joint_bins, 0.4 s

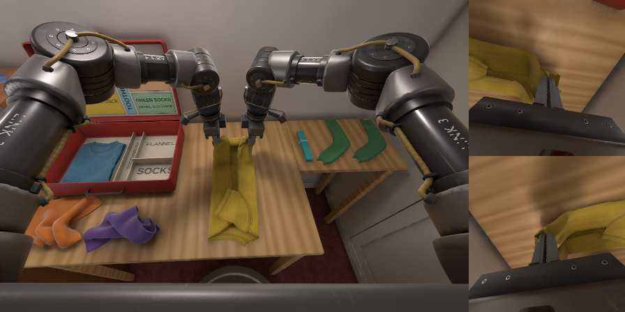R joints 97 5 -110 72 -69 10 66, 603 -61 114, 6 6 -100, -100 -4 -6, 3. L joints 99 6 -115 75 -64 13 74, 603 68 113, 6 -7 -100, 100 4 6, 3. Torso joints 686. Base. Head 0 52. Camera 126 0 625, 62 0 -79, 0 -100 0

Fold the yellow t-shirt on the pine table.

137 142 140 180 121 113 163 0 141 141 136 182 126 112 164 12 128 128 128 128 128 128
